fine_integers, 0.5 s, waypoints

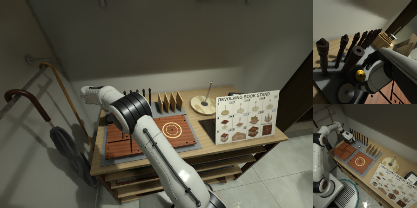R 701 259 882, 7 2 -100, 31 -95 1, 57, tips 21 27 177, 34 105 178, 9 106 178, -14 57 94, -30 55 85. Base. Camera 24 142 1567, 72 -14 -67, -19 -98 0
70141,25934,88228,-30959,-4935,-1093,5692,2109,2725,17667,3357,10529,17766,904,10565,17766,-1436,5721,9394,-2995,5537,8477,0,0,0

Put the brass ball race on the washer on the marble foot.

70068,25954,85695,-30952,-4933,-1120,5678,2122,2699,17670,3357,10455,17767,901,10617,17779,-1450,5724,9411,-2965,5549,8430,2,-6,3
